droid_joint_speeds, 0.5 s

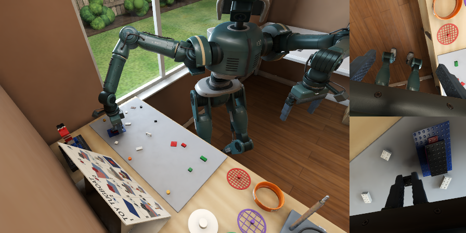R joints 53 122 -102 92 118 -48 38, 93 -655 64, 3 4 -100, -99 -14 -3, 15. L joints 109 14 -93 80 -72 95 -114, 475 21 311, 0 0 -100, 0 -100 0, 110. Torso joints 370. Base. Camera 851 -540 797, -71 18 -68, 28 96 -4

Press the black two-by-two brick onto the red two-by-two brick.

[0.40, -0.16, -0.39, -0.76, 0.37, -0.28, -0.80, 1.00, 0.00, 0.00, 0.00, 0.00, 0.00, 0.00, 0.00, 0.00, 0.000, 0.000, 0.000, 0.000]
